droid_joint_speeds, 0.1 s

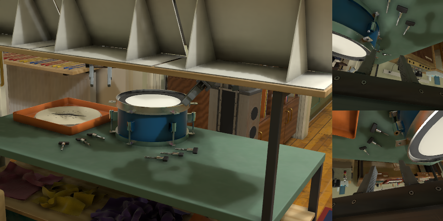R joints 90 40 -103 110 -40 -19 106, 587 -137 1008, 45 46 -77, -71 70 0, 50. L joints 86 56 -97 112 -41 -2 83, 547 222 1007, 32 -56 -77, 87 50 0, 50. Torso joints 799. Base. Camera 1733 1100 1386, -75 -61 -27, -64 77 3

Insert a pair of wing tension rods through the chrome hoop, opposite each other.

[-0.16, -0.32, -0.28, -0.93, 0.49, 0.40, -0.46, 0.55, -0.30, -0.22, -0.09, -0.52, 0.29, 0.07, -0.36, 0.55, -0.007, 0.000, 0.000, 0.00]
